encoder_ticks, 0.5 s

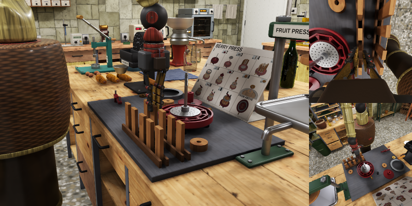R joints 42 23 40 98 0 18 53, 386 -322 942, 0 0 -100, -100 9 0, 11. Torso joints 403. Base. Camera -98 -1048 1234, 53 79 -31, 83 -56 0
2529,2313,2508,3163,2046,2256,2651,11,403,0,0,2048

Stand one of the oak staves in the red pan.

2526,2266,2485,3185,2047,2303,2685,0,403,0,0,2048
